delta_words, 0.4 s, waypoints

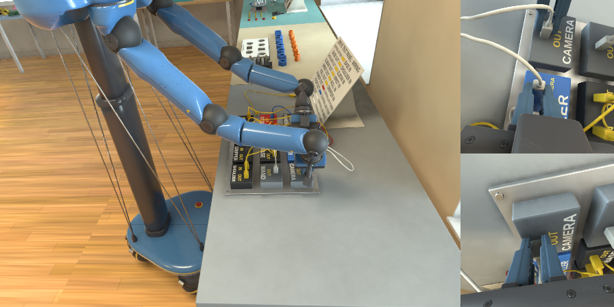R 198 747 872, 2 86 50, -100 -1 7, 15. L 208 741 992, -9 79 -60, -100 -5 8, 15. Base. Camera 807, -6 60 80, 100 9 0

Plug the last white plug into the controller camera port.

R down 9 tipaway 0 close 15 L right 1 down 4 near 6 tipright 1 close 15 B500499500
